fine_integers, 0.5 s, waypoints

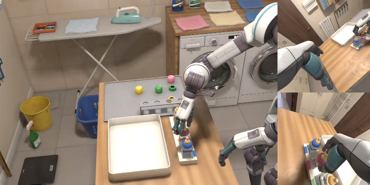R 589 -89 131, 0 -2 -100, 88 48 -2, 57, tips 21 19 153, 30 97 154, 6 97 154. L 599 352 353, 1 0 -100, -87 50 0, 119, tips 21 14 152, 30 -130 154, 6 -130 154. Base. Camera 1194 942 1268, -27 -75 -60, -92 38 -6
58909,-8920,13144,15988,26944,-364,5722,2120,1925,15316,3018,9702,15435,598,9672,15385,59873,35230,35318,-15698,27112,-3,11900,2140,1354,15193,2991,-12961,15359,579,-13012,15448,0,0,0

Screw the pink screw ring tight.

58838,-9111,13255,876,31432,-130,5754,2118,1985,15316,3019,9725,15437,599,9679,15380,59965,35313,35225,-15707,27124,9,11900,2137,1351,15194,2994,-12958,15361,579,-13009,15449,4,17,1
